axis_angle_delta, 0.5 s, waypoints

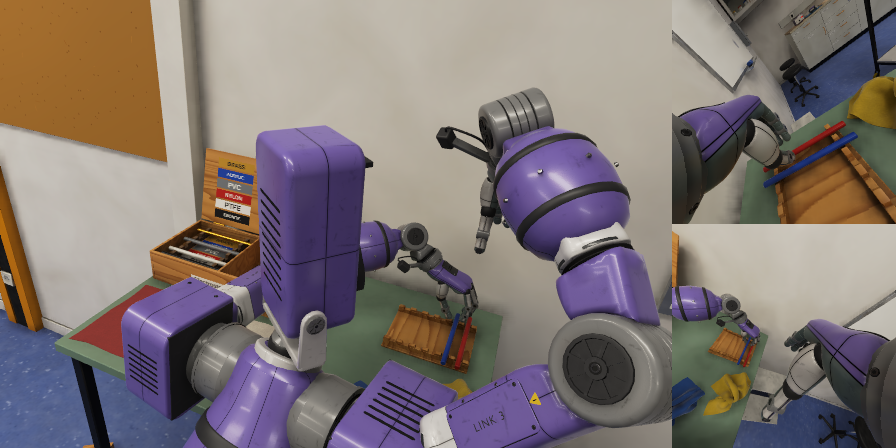R 375 -189 458, 0 0 -100, 100 0 0, 96, tips 15 -12 123, 21 106 124, 4 106 125, -13 107 122. L 635 -107 91, 3 -20 -98, -16 97 -20, 17, tips 15 -31 125, 21 -63 125, 4 -63 125, -12 -63 122. Base. Camera -312 -315 787, 76 46 -46, 54 -84 6

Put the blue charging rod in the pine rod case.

right position: 0.0 0.1 0.0
left position: -0.3 -0.2 -6.1; rotation: -0.53 -0.10 -0.84 0.2; gripper: 1.7; thumb: 0.0 0.1 0.0; index: 0.0 0.1 0.0; middle: 0.0 0.0 0.0; ring: 0.0 0.1 0.0
base: 0.0 0.0 0.0
